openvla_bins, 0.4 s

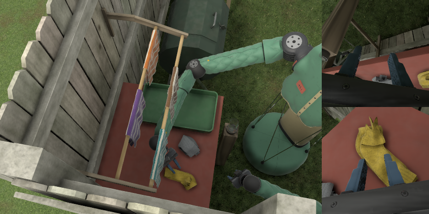R 88 361 1750, 53 77 35, -76 62 -21, 32. L 417 390 1729, -21 1 98, -82 55 -18, 49. Base. Camera 1820, -8 -41 -91

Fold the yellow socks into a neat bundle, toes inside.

110 134 135 125 114 98 75 128 128 128 128 128 128 113 128 128 128
